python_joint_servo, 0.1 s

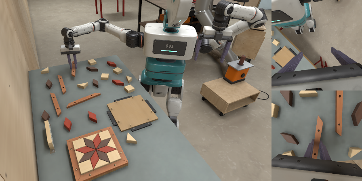R joints 88 132 -85 99 -88 94 -50, 99 -664 904, 0 0 -100, 30 -95 0, 23. L joints 157 43 -114 106 -39 102 -122, 315 198 1172, 0 0 -100, 0 100 0, 128. Torso joints 310. Base. Camera 1266 -131 1657, -79 -5 -62, -9 99 4
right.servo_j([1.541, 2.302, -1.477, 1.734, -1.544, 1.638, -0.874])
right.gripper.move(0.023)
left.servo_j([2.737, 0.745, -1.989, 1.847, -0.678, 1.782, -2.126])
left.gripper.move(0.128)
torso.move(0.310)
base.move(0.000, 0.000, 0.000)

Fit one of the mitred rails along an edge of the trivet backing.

right.servo_j([1.525, 2.250, -1.392, 1.809, -1.509, 1.711, -0.759])
right.gripper.move(0.013)
left.servo_j([2.735, 0.745, -1.990, 1.848, -0.679, 1.780, -2.126])
